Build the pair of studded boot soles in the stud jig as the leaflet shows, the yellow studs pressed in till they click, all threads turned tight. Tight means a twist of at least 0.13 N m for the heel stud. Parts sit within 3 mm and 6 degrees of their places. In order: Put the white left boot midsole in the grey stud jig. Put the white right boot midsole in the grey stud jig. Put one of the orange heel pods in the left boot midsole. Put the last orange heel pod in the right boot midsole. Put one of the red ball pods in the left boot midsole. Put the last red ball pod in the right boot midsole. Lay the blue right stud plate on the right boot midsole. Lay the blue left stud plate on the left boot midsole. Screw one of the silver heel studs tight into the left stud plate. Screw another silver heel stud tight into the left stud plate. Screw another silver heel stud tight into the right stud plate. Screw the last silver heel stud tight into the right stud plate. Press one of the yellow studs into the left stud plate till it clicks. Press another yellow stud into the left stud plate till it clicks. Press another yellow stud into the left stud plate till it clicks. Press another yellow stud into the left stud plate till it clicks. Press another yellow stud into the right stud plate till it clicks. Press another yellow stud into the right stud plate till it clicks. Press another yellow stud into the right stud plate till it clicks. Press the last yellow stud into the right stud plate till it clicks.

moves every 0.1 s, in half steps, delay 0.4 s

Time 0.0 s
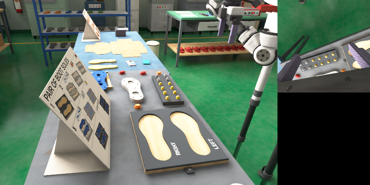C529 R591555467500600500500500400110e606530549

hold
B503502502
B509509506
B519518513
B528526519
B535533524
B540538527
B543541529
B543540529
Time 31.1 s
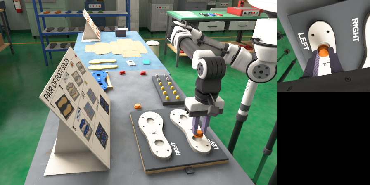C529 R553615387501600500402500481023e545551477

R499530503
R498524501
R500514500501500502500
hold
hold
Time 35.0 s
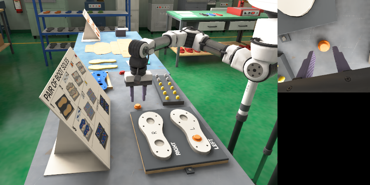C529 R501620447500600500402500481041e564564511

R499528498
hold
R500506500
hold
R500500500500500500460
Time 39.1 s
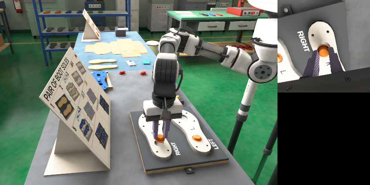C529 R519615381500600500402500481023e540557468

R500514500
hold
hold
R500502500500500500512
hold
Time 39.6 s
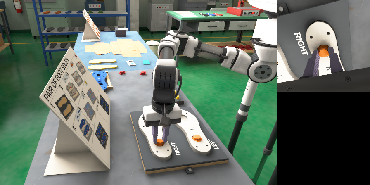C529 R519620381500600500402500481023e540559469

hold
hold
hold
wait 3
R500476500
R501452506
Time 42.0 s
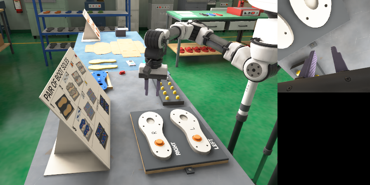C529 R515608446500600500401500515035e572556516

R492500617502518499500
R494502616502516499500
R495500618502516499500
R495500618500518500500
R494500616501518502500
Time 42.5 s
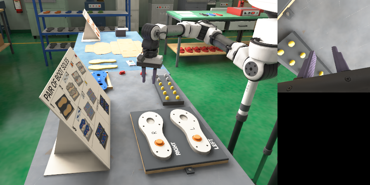C529 R513608476500600499405500531038e587559526

R494500616501518502500
R494500616500518500500
R494500616500518500500
R494500616502518499500
R493504614503518501500
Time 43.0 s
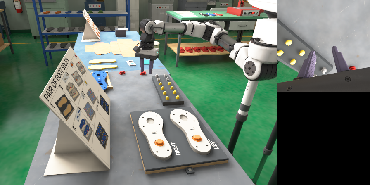C529 R511608509500600499411500546038e597560530

R493520605503516501500
R495540591500514500500
R496552557500508500500
R497552526
R499532507
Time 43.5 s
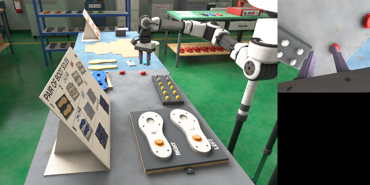C529 R510610535500600500419500558038e599562531

hold
R500500500
R499500498
R499502498500504500500
R498512496500514500500
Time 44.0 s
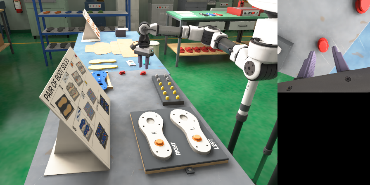C529 R509619543500600499421500561038e598566532

R500524496500524500500
R500534496500522500500
R501534497500514500500
R499522498
hold
hold
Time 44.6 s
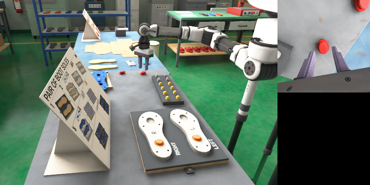C529 R509623542500600500428500570038e598568532

R500500500500500500463
hold
hold
hold
hold
hold
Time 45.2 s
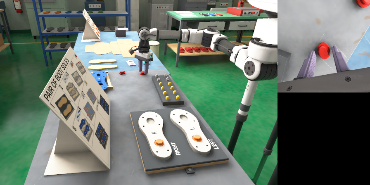C529 R509626542500600500431500572038e598570532

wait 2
R500478500
R501450497
R503420492
R505408482500496500500
R515424453500488500500
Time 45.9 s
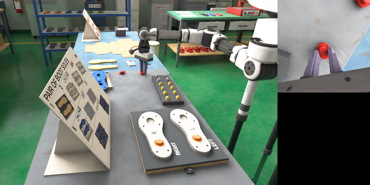C529 R509625542500600500431500572020e598569532

R524450420500480500500
R531478399500476500500
R532494391499476498500
R533502389499476498500e513506505
R533502389499474498500e508504503
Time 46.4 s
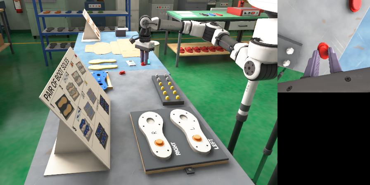C529 R512607533499600500426499567020e601559531

R533502389499474498500
R535502388499474498500
R534502386497474499500
R532500387498474501500
R532500387498474501500
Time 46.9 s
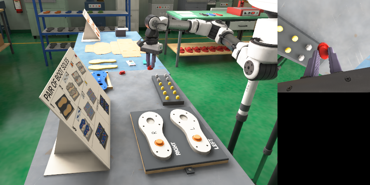C529 R519606508500600501414500551020e605559532

R532500387499474498500
R533502389499476498500
R533502389499476498500
R533500389498474501500
R533500389498474501500
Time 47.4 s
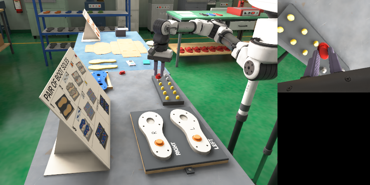C529 R529606477500600500404500528020e600557531

R533500389500474500500
R531500390499474498500
R531500390499474498500
R533504389498476501500
R531514394498476501500
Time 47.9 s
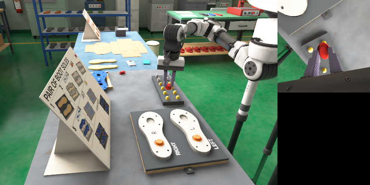C529 R537606451500600500400500509020e586554524

R528528407498478501500
R517540439499486498500
R509544472500494500500
R503530492
hold
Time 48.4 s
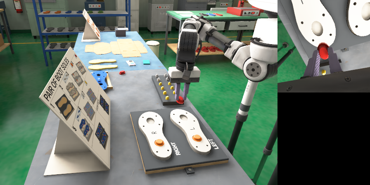C529 R545608424500600500401500486020e567551509

hold
R500500500
R500504500
R498514501
R496526500
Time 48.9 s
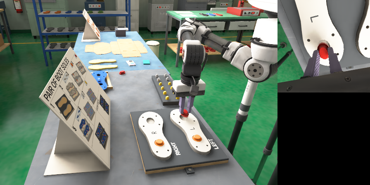C529 R547615418500600500402500482020e563552506

R498530501
R500526500
R500514500
hold
hold
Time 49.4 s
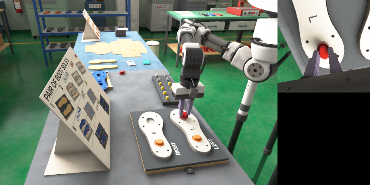C529 R547620418500600500402500482020e562554506

R500502500500502500512
hold
hold
hold
hold
hold
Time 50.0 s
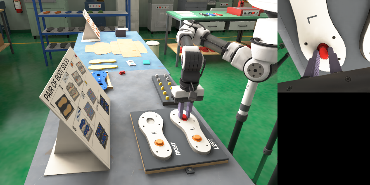C529 R547621418500600500402500483032e562555506

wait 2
R500484500
R500466500
R500448500
R500440500
R500446500
R500458500
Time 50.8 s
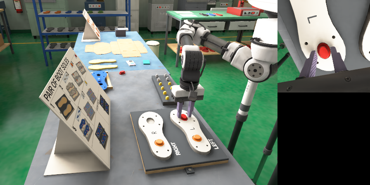C529 R547618418500600500402500483032e562553506

R500478500
hold
R500500500
hold
hold
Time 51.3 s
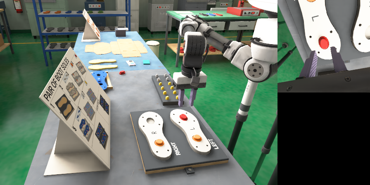C529 R547606418500600500402500483032e564549506

B503496500
B508490500
B515483500
B521476500
B527470501
B532465501
B535461501
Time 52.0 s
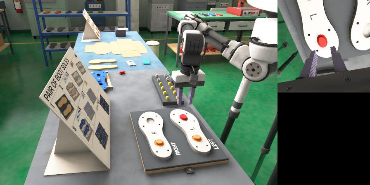C529 R543606421500600500402500483032e561548509

B537459500
B538458501
B539457501
B538458501
R500500500 B535461500
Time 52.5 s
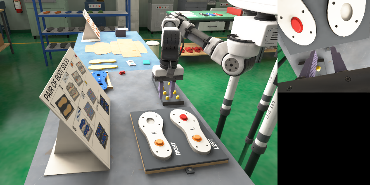C529 R524606435500600500402500482032e542549523

B532465500
B528469500
B523475501
B516481501
B510489500
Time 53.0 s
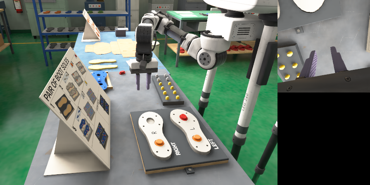C529 R502606452500600500402500482032e520549540

hold
hold
hold
hold
hold
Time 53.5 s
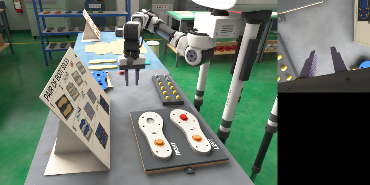C529 R493606459500600500402500482032e510549547

hold
hold
R499486512500504500500
R495474527500508500500
R488476559500518500500
R482490588500526500503
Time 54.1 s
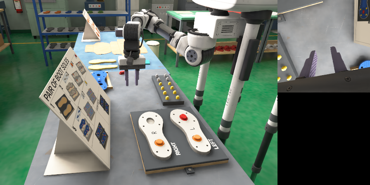C529 R494606459500600500402500482032e511548547

R479500608500530500500
R478502612500532500500
R478500612500532500500
R478500612500532500500
R478500612500532500500
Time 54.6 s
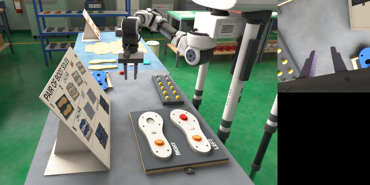C529 R491602472500600500400500496032e524550558

R479500610502532499500
R478500611502534499500
R478500611502534499500
R478500612500532500503
R478500612501532502500
